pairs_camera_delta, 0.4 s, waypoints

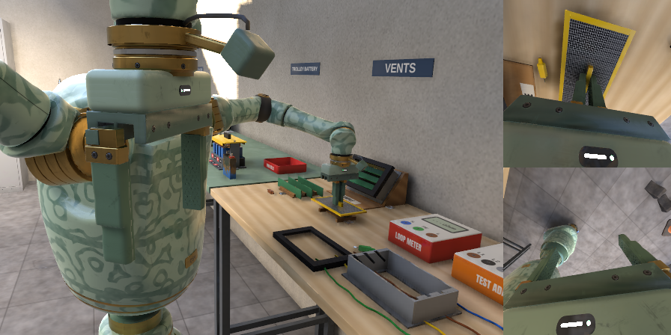R -76 42 334, -2 97 23, -30 22 -93, 110. L 276 106 1259, -2 97 23, -93 7 -37, 7. Base. Camera 443, 2 -97 -23

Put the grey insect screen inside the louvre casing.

R: position x=+0 y=+0 z=+0 | L: position x=+12 y=-36 z=-73 rotation rx=+0.0 ry=+0.0 rz=+0.1 grip=-7 | base forward=+0 left=+0 turn_left=+0.0
